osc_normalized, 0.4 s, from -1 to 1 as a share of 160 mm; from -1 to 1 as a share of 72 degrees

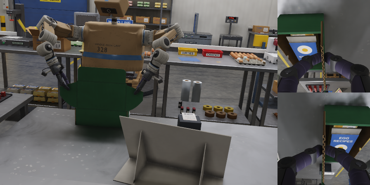R 525 -173 222, -2 50 -87, -100 -2 1, 0, tips 0 -7 145, 0 7 146. L 515 201 222, 1 -50 -87, 100 3 -1, 0, tips 0 7 146, 0 -7 146. Base. Camera 2029 283 693, -95 -4 -30, -6 100 6

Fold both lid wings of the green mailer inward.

[-0.104, 0.014, 0.002, -0.001, 0.000, -0.212, 0.99, 0.000, 0.008, 0.000, 0.000, 0.000, 0.000, -0.098, -0.021, 0.000, 0.004, -0.003, 0.219, 1.00, 0.000, 0.000, 0.000, 0.000, 0.000, 0.000, 0.000, 0.000, 0.000]
